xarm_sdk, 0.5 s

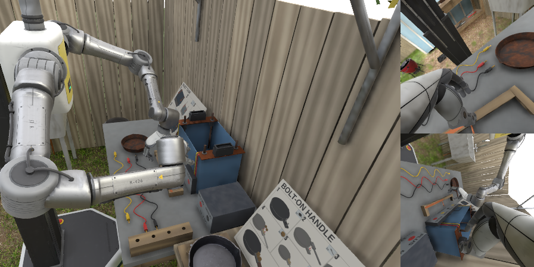R 503 -405 339, 69 16 -71, -19 98 4, 15, tips 15 29 134, 16 72 135, 7 47 80, -11 43 71. L 479 -30 95, 23 0 -97, 97 -2 23, 45, tips 14 -20 134, 25 -81 135, 6 -82 135, -11 -82 131. Base. Camera 216 -1111 918, 36 77 -52, 93 -37 9
right.set_servo_cartesian([503.4, -404.9, 338.8, 177.1, 44.7, -171.3])
right.set_gripper_position(119)
right.move_thumb(15.0, 29.1, 134.2)
right.move_index(16.4, 72.5, 135.5)
right.move_middle(7.2, 47.1, 80.2)
right.move_ring(-10.6, 43.3, 71.1)
left.set_servo_cartesian([478.7, -30.3, 95.3, 166.8, -0.1, 88.9])
left.set_gripper_position(370)
left.move_thumb(13.6, -20.0, 133.7)
left.move_index(25.1, -81.1, 134.8)
left.move_middle(6.3, -81.6, 135.3)
left.move_ring(-11.1, -82.2, 131.4)
base.move(0.0, 0.0, 0.0)

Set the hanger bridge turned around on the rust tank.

right.set_servo_cartesian([476.3, -445.7, 339.1, 177.3, 44.6, -171.3])
right.move_thumb(14.8, 28.4, 134.6)
right.move_index(16.3, 72.1, 135.4)
right.move_middle(7.1, 47.4, 79.6)
right.move_ring(-10.6, 43.3, 71.2)
left.set_servo_cartesian([498.0, -57.4, 60.1, 166.1, 0.0, 88.6])
left.move_thumb(13.9, -19.8, 133.8)
left.move_middle(6.3, -82.2, 135.3)
left.move_ring(-11.2, -82.3, 131.3)
base.move(0.1, 0.0, 0.0)
